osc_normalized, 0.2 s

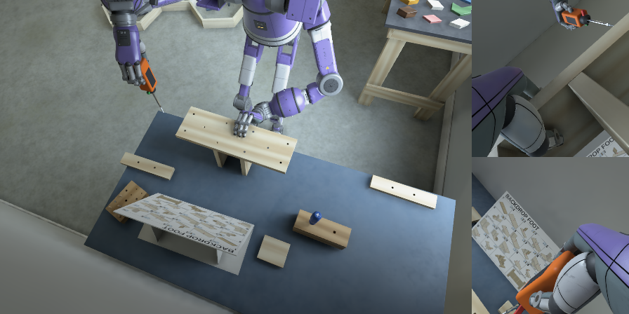R 594 -157 514, 3 -1 -100, 93 36 2, 33, tips 23 23 124, 15 73 125, 3 70 125, -12 70 121. L 525 85 174, 100 0 1, 1 17 -99, 12, tips 16 -32 124, 22 -60 125, 3 -58 125, -13 -55 122. Base. Camera 1015 355 1194, -36 -22 -91, -37 93 -8

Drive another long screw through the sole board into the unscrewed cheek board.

[-0.177, 0.108, 0.145, 0.000, -0.005, -0.031, 0.62, 0.000, 0.000, 0.000, 0.000, 0.000, 0.000, 0.000, 0.000, 0.000, 0.000, 0.000, 0.000, 0.000, 0.000, 0.000, 0.000, 0.000, 0.000, 1.00, 0.000, 0.000, 0.000, 0.000, 0.000, 0.000, 0.000, 0.000, 0.000, 0.000, 0.000, 0.000, 0.000, 0.000, 0.000]
